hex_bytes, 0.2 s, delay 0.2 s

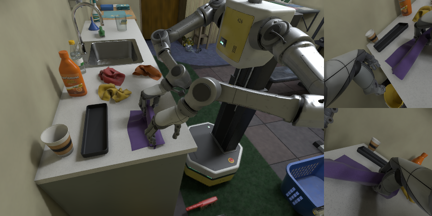R -60 545 592, -25 96 -12, -93 -27 -23, 0, tips 17 39 134, 26 56 136, 6 52 135, -11 51 132. L 22 475 388, 1 100 0, 100 -1 9, 60, tips 12 -13 134, 25 -89 135, 6 -89 135, -11 -89 132. Base. Camera 1505, 2 66 75, 100 -3 0

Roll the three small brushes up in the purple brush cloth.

8077E380295B820808FFF8067EC8068008008008008008008008008008008008008008008006BD800800800800800800800800800800800800800800800
